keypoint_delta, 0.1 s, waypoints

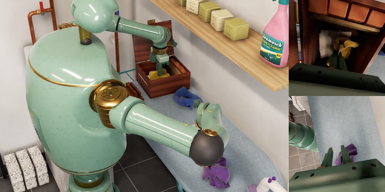R 188 1008 1143, -6 89 44, 89 -15 44, 26. L 61 1061 1691, -1 100 5, 38 5 -92, 3. Base. Camera 2016, -1 58 82, 100 1 0

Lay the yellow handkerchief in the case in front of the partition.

R500500500 L495508512501500502504501493
